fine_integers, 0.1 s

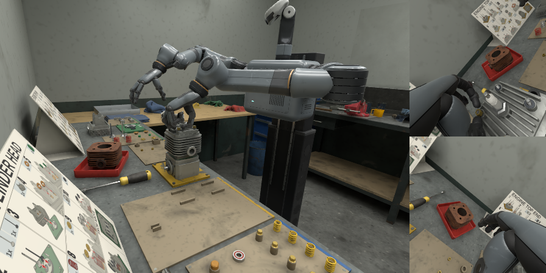R 526 -329 232, -3 0 -100, 99 -10 -3, 96, tips 17 -21 118, 30 113 120, 6 114 121, -19 114 117. L 581 -16 177, -1 0 -100, -88 48 1, 6, tips 17 -31 107, 25 -62 109, 6 -44 63, -13 -42 57. Base. Camera 977 583 379, -62 -73 -29, -77 64 4
52638,-32946,23216,-23169,-20935,265,9600,1710,-2061,11784,2983,11298,11967,560,11448,12056,-1873,11420,11677,58056,-1604,17682,15955,-27004,-114,574,1662,-3091,10706,2531,-6180,10860,560,-4450,6340,-1349,-4228,5725,0,0,0

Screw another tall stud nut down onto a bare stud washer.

52627,-32999,23182,-23171,-20939,255,9600,1703,-2040,11794,2995,11292,11970,560,11473,12079,-1840,11441,11670,57788,-1622,17667,21311,-22993,-97,546,1666,-3058,10712,2498,-6158,10931,560,-4250,7040,-1349,-4028,6325,-5,-3,-2
